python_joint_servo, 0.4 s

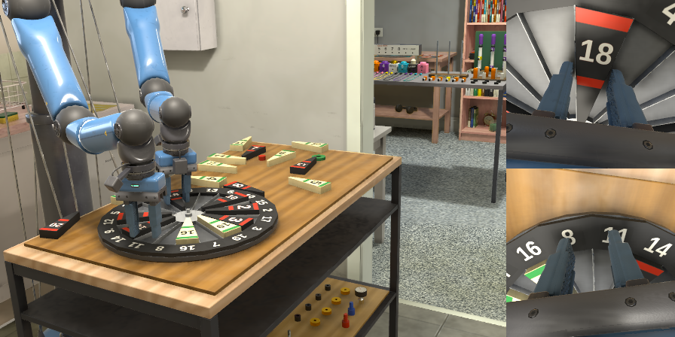R joints 22 33 71 0 -104 -129, 589 -419 72, 1 0 -100, -96 -29 0, 39. L joints -43 36 62 3 -101 7, 476 -166 47, -8 0 -100, 59 81 -5, 39. Torso joints 750. Base. Camera 1435 -1347 569, -50 82 -29, 86 51 -5
right.servo_j([0.380, 0.582, 1.244, 0.001, -1.821, -2.245])
right.gripper.move(0.039)
left.servo_j([-0.744, 0.628, 1.083, 0.059, -1.767, 0.125])
left.gripper.move(0.039)
torso.move(0.750)
base.move(0.000, 0.000, 0.000)

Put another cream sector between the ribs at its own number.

right.servo_j([0.380, 0.582, 1.245, 0.001, -1.821, -2.245])
left.servo_j([-0.744, 0.630, 1.131, 0.060, -1.818, 0.123])
